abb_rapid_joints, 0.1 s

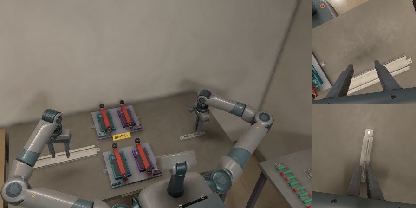R joints 120 66 -113 108 103 -91 -45, 531 -427 50, 0 0 -100, 100 -8 0, 14. L joints 114 60 -87 102 107 -111 -155, 534 396 168, 0 0 -100, 36 93 0, 60. Torso joints 508. Base. Camera -544 415 1379, 68 -34 -65, -41 -91 5
T_ROB_R: MoveAbsJ [120.5,66.2,-112.6,108.4,103.0,-91.3,-45.3], vmax, fine, tool0;
T_ROB_R: g_MoveTo 14.0;
T_ROB_L: MoveAbsJ [113.5,60.4,-86.5,102.4,107.1,-110.6,-155.5], vmax, fine, tool0;
T_ROB_L: g_MoveTo 60.0;
Set_torso [508.1];
Set_base [0.0,0.0,0.0];

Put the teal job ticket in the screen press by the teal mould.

T_ROB_R: MoveAbsJ [119.1,66.5,-112.9,108.9,101.9,-90.0,-45.1], vmax, fine, tool0;
Set_base [0.0,0.1,0.0];
